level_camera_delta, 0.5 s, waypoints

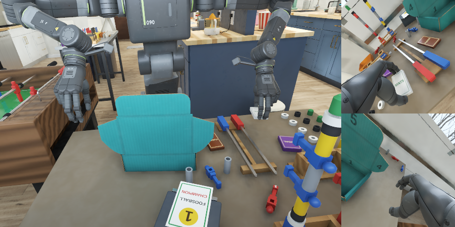R -283 284 548, 0 100 -2, -3 -2 -100, 60, tips 14 9 125, 24 84 125, 7 84 125, -10 40 67, -22 39 59. L 317 386 687, 0 100 -2, 11 2 99, 70, tips 14 -4 124, 24 -90 125, 6 -90 125, -10 -43 56, -22 -42 51. Base. Camera 450, -3 48 87, 100 5 0

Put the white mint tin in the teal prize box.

R500500500500500500501t500500500i500500500m500500500r500500500l500500500 L451454484500499500485t501489500i500506500m500507499r500500500l500500500 B500500500
